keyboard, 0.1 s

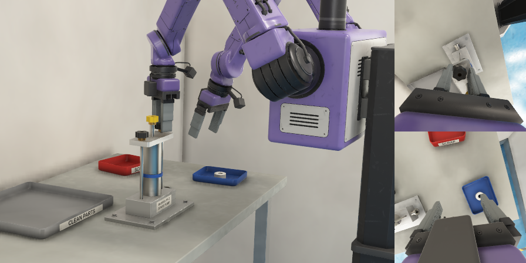R 30 365 1875, -28 94 19, 57 0 82, 94. L -80 311 1643, 0 100 0, 49 0 -87, 36. Base. Camera 1348, 1 19 98, 100 -3 0

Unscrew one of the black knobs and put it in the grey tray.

L> f1 e12
